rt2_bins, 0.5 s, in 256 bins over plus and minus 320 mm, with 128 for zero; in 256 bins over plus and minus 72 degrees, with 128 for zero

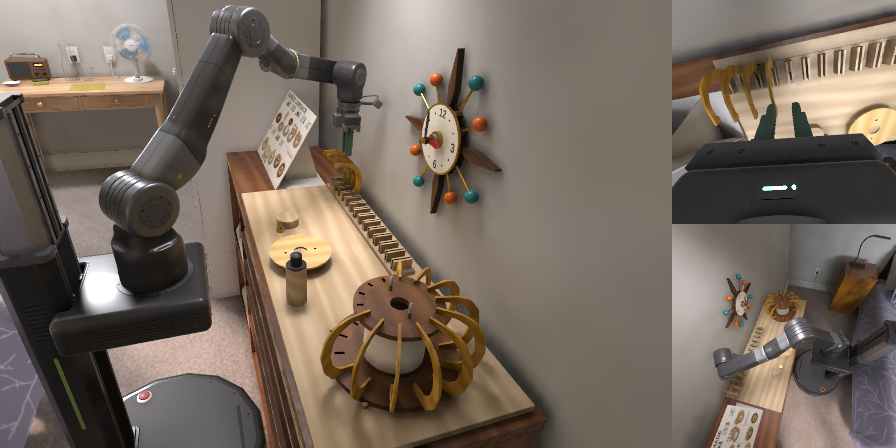R 626 316 210, 0 -1 -100, -10 -100 1, 23. Base. Camera 196 -855 655, 28 82 -49, 95 -31 4

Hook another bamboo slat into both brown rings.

0 130 135 106 128 128 136 203 128 128 128
